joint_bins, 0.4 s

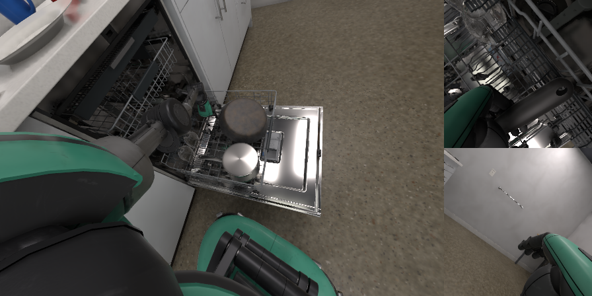R joints 54 45 -2 122 42 -64 15, 673 -259 842, 57 11 -81, 79 19 58, 96, tips 15 -12 123, 22 106 124, 3 106 126, -13 106 122, -28 104 102. L joints 73 24 36 17 -16 -56 161, 631 579 360, 66 28 -70, 70 11 71, 10, tips -3 -22 120, 21 -45 120, 5 -47 120, -12 -46 116, -24 -54 102. Torso joints 24. Base. Head 35 40. Camera 265 49 993, 25 44 -87, 50 -82 -27

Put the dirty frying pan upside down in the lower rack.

128 128 128 128 128 128 128 255 128 128 128 128 128 128 128 128 128 128 128 128 128 128 128 128 128 128 128 128 128 128 54 142 125 131 129 108 132 128 113 132 127 114 133 123 111 135 128 128 128 128 128 128
